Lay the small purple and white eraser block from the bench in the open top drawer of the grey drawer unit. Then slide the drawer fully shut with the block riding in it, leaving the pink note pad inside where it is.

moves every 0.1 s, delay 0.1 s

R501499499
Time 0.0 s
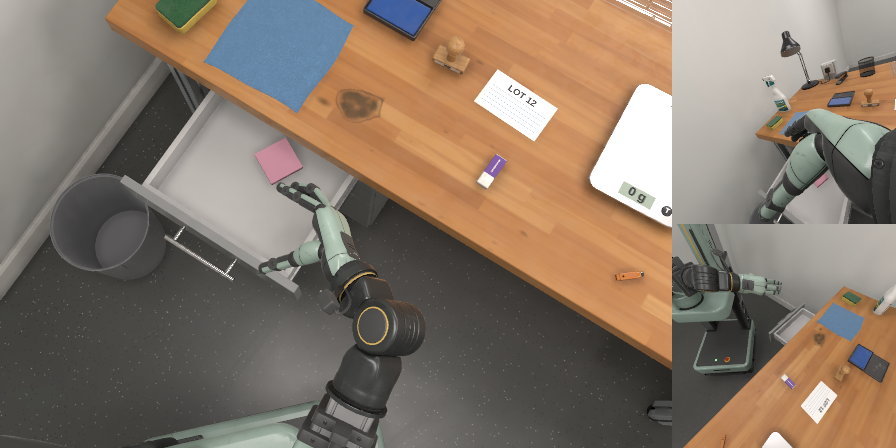C577 R473755312417552520523500597096t515488623i521606624m504606625r487607622e501741253

Rm500498500
Ri498500500m500481499r500489501
Ri496500500m500456485r500458494
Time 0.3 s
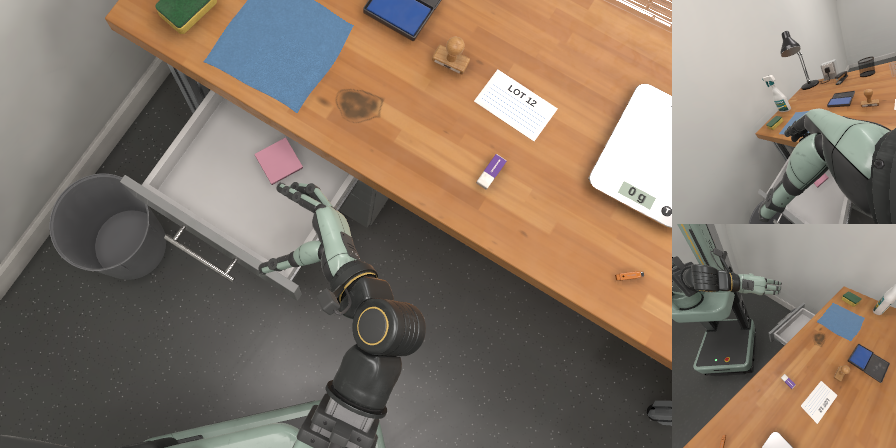C577 R473755312417552520523500597096t515488623i521606624m504605625r487606622e501741253

Ri495500500m502444462r502436467
Rm502457456r503448447
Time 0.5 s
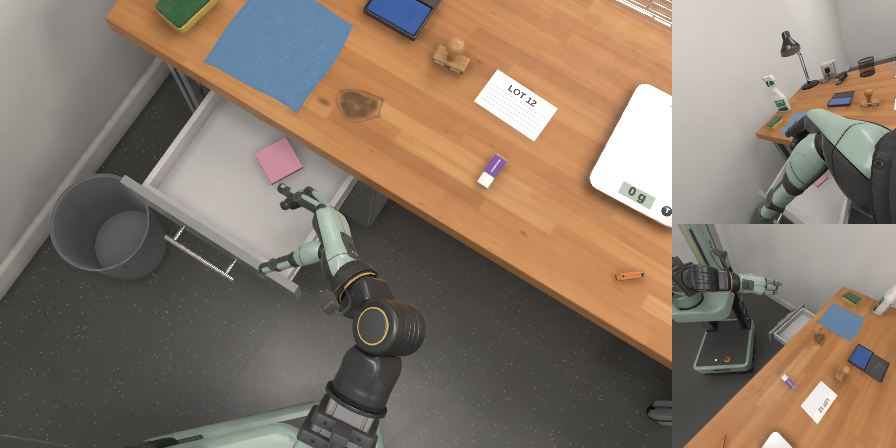C577 R473755312417552520523500597087t515488623i518605624m504574618r487579621e501741253

Ri498500500m502481468r502476456
Rm501495486r501496478
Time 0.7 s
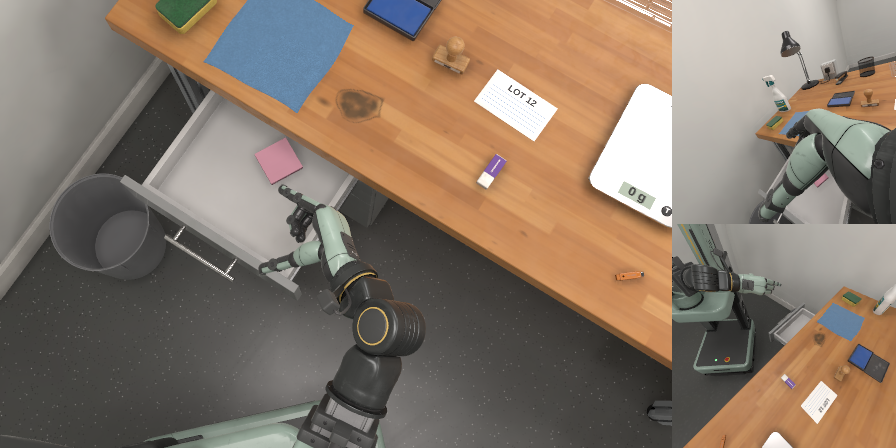C577 R473755312417552520523500597072t515488623i516604624m506545586r490540581e501741253

Rm500499493r500499493
Rm500500495r500500495
